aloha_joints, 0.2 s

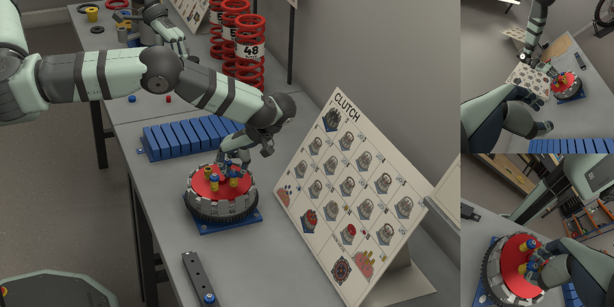R joints 104 19 7 50 -38 -86 -120, 518 -263 117, 0 0 -100, -80 61 0, 16, tips 12 26 104, 20 54 105, 5 54 104, -8 34 50. L joints 139 28 30 117 -6 -11 -54, 458 30 253, -5 -26 -97, -51 84 -20, 29, tips 13 -18 105, 20 -60 105, 5 -60 106, -8 -34 55. Torso joints 700. Base. Camera 95 -1469 1054, 27 78 -57, 94 -33 -1
[2.426, 0.491, 0.520, 2.041, -0.103, -0.191, -0.944, 0.36, 0.013, -0.018, 0.105, 0.020, -0.060, 0.105, 0.005, -0.060, 0.106, -0.008, -0.034, 0.055, 1.808, 0.340, 0.121, 0.881, -0.658, -1.500, -2.089, 0.19, 0.012, 0.026, 0.104, 0.020, 0.054, 0.105, 0.005, 0.054, 0.104, -0.008, 0.034, 0.050, 0.700, 0.000, 0.000, 0.000]

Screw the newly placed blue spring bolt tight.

[2.427, 0.491, 0.520, 2.041, -0.103, -0.191, -0.944, 0.36, 0.013, -0.018, 0.105, 0.020, -0.060, 0.105, 0.005, -0.060, 0.106, -0.008, -0.034, 0.055, 1.924, 0.443, 0.105, 1.106, -0.572, -1.213, -1.866, 0.01, 0.015, 0.039, 0.100, 0.019, 0.047, 0.103, 0.005, 0.049, 0.103, -0.008, 0.034, 0.049, 0.700, 0.000, 0.000, 0.000]
